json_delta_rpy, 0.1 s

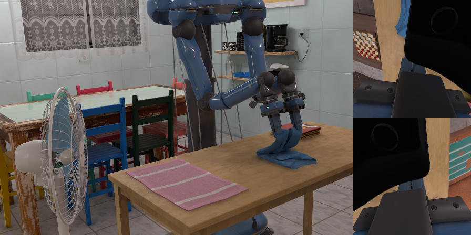R 552 -58 917, 33 0 -94, 94 1 33, 7. L 552 62 917, 33 0 -94, -94 -1 -33, 6. Base. Camera 1695 -1188 1348, -85 48 -22, 50 87 -4

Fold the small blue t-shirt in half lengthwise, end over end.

{"right": {"position": {"x": 9.9, "y": -0.6, "z": -8.3}, "rotation": {"roll": -0.1, "pitch": 1.8, "yaw": 0.0}, "grip": 0.07}, "left": {"position": {"x": 10.8, "y": 0.5, "z": -8.4}, "rotation": {"roll": 0.1, "pitch": 2.1, "yaw": 0.0}, "grip": 0.06}}
